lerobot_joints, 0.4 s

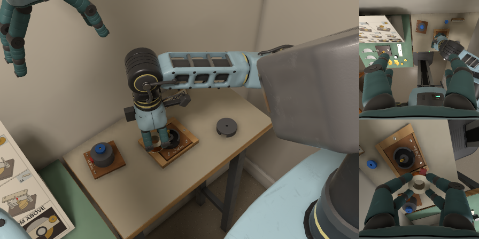R joints 65 19 -68 90 -114 102 87, 475 -42 95, 0 0 -100, -92 39 0, 25, tips 20 -20 130, 19 21 131, -19 21 130, -19 -20 131. L joints 132 14 -100 58 -55 111 -43, 485 86 446, 0 0 -100, 0 -100 0, 112, tips 19 66 131, 19 -66 131, -19 -66 131, -19 66 131. Torso joints 727. Base. Camera 46 187 765, 51 -36 -78, -62 -78 -4
{"right_j1.pos": 65.4, "right_j2.pos": 19.0, "right_j3.pos": -68.2, "right_j4.pos": 90.3, "right_j5.pos": -113.9, "right_j6.pos": 102.1, "right_j7.pos": 86.8, "right_grip.pos": 22, "right_thumb_x.pos": 19.6, "right_thumb_y.pos": -20.0, "right_thumb_z.pos": 130.0, "right_index_x.pos": 18.6, "right_index_y.pos": 21.2, "right_index_z.pos": 130.5, "right_middle_x.pos": -18.6, "right_middle_y.pos": 20.6, "right_middle_z.pos": 130.5, "right_ring_x.pos": -18.6, "right_ring_y.pos": -19.7, "right_ring_z.pos": 130.6, "left_j1.pos": 131.9, "left_j2.pos": 13.8, "left_j3.pos": -100.3, "left_j4.pos": 58.2, "left_j5.pos": -54.8, "left_j6.pos": 111.2, "left_j7.pos": -42.7, "left_grip.pos": 100, "left_thumb_x.pos": 18.6, "left_thumb_y.pos": 66.1, "left_thumb_z.pos": 131.0, "left_index_x.pos": 18.6, "left_index_y.pos": -66.1, "left_index_z.pos": 131.1, "left_middle_x.pos": -18.6, "left_middle_y.pos": -66.1, "left_middle_z.pos": 131.0, "left_ring_x.pos": -18.6, "left_ring_y.pos": 66.1, "left_ring_z.pos": 131.0, "t1.pos": 726.6, "forward.pos": 0.0, "left.pos": 0.0, "turn_left.pos": 0.0}

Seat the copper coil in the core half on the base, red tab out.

{"right_j1.pos": 62.7, "right_j2.pos": 25.0, "right_j3.pos": -64.4, "right_j4.pos": 90.6, "right_j5.pos": -115.2, "right_j6.pos": 102.2, "right_j7.pos": 121.4, "right_grip.pos": 9, "right_thumb_x.pos": 18.6, "right_thumb_y.pos": -6.3, "right_thumb_z.pos": 125.0, "right_index_x.pos": 18.6, "right_index_y.pos": -2.5, "right_index_z.pos": 120.7, "right_middle_x.pos": -18.6, "right_middle_y.pos": -2.0, "right_middle_z.pos": 120.7, "right_ring_x.pos": -18.6, "right_ring_y.pos": 2.3, "right_ring_z.pos": 121.6, "left_j1.pos": 131.9, "left_j2.pos": 13.9, "left_j3.pos": -100.3, "left_j4.pos": 58.3, "left_j5.pos": -54.8, "left_j6.pos": 111.1, "left_j7.pos": -42.6, "left_grip.pos": 100, "left_thumb_x.pos": 18.6, "left_thumb_y.pos": 66.1, "left_thumb_z.pos": 131.0, "left_index_x.pos": 18.6, "left_index_y.pos": -66.1, "left_index_z.pos": 131.1, "left_middle_x.pos": -18.6, "left_middle_y.pos": -66.1, "left_middle_z.pos": 131.0, "left_ring_x.pos": -18.6, "left_ring_y.pos": 66.1, "left_ring_z.pos": 131.0, "t1.pos": 726.9, "forward.pos": 0.1, "left.pos": 0.0, "turn_left.pos": 0.0}
